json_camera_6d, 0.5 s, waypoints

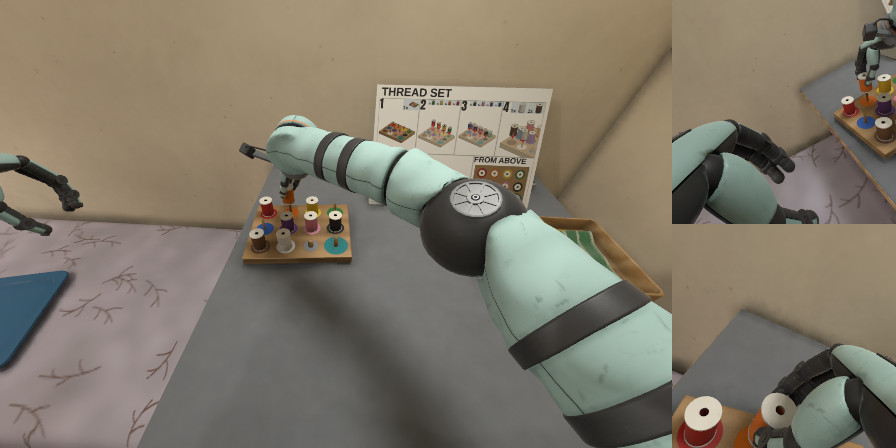R -115 -82 603, -36 63 69, 27 -63 72, 23, tips 13 21 104, 18 56 105, 3 57 105. L -365 -13 335, 33 68 65, 3 68 -73, 36, tips 13 -15 104, 18 -64 105, 3 -64 105. Base. Head 0 28. Camera 453, 0 -73 -69
{"right": {"position": [-0.115, -0.082, 0.603], "rotation": [-0.893, -0.446, -0.059, 0.269, -0.634, 0.725], "gripper": 0.023, "thumb": [0.013, 0.021, 0.104], "index": [0.018, 0.056, 0.105], "middle": [0.003, 0.057, 0.105]}, "left": {"position": [-0.365, -0.013, 0.335], "rotation": [0.945, -0.260, -0.200, 0.033, 0.682, -0.731], "gripper": 0.036, "thumb": [0.013, -0.015, 0.104], "index": [0.018, -0.064, 0.105], "middle": [0.003, -0.064, 0.105]}, "base": [0.000, 0.000, 0.000], "head": [0.000, 0.489]}

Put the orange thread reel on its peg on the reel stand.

{"right": {"position": [-0.117, -0.082, 0.607], "rotation": [-0.894, -0.445, -0.061, 0.271, -0.642, 0.717], "gripper": 0.008, "thumb": [0.014, 0.034, 0.101], "index": [0.017, 0.046, 0.102], "middle": [0.003, 0.051, 0.103]}, "left": {"position": [-0.365, -0.013, 0.335], "rotation": [0.945, -0.260, -0.201, 0.033, 0.683, -0.730], "gripper": 0.037, "thumb": [0.013, -0.016, 0.105], "index": [0.018, -0.064, 0.105], "middle": [0.003, -0.064, 0.105]}, "base": [0.000, 0.000, 0.000], "head": [0.000, 0.489]}
